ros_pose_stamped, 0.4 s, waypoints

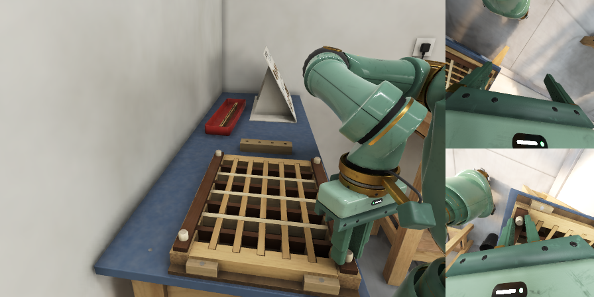R 502 77 47, 0 0 -100, 98 20 0, 22. L 356 207 221, 0 0 -100, 0 100 0, 110. Base. Camera 742 350 361, -16 -89 -42, -98 18 0
right_pose: {position: {x: 0.5017, y: 0.0773, z: 0.0467}, orientation: {x: -0.632, y: -0.775, z: -0.001, w: 0.001}}
right_gripper: {position: 0.0222}
left_pose: {position: {x: 0.3564, y: 0.2066, z: 0.2210}, orientation: {x: 0.001, y: -1.000, z: 0.001, w: 0.001}}
left_gripper: {position: 0.1100}
base: {forward: 0.0000, left: 0.0000, turn_left: 0.000}

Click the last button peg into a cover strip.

right_pose: {position: {x: 0.5014, y: 0.0773, z: 0.0483}, orientation: {x: -0.632, y: -0.775, z: -0.001, w: 0.001}}
right_gripper: {position: 0.0278}
left_pose: {position: {x: 0.3561, y: 0.2064, z: 0.2209}, orientation: {x: 0.001, y: -1.000, z: 0.001, w: 0.001}}
base: {forward: -0.0002, left: -0.0001, turn_left: 0.000}
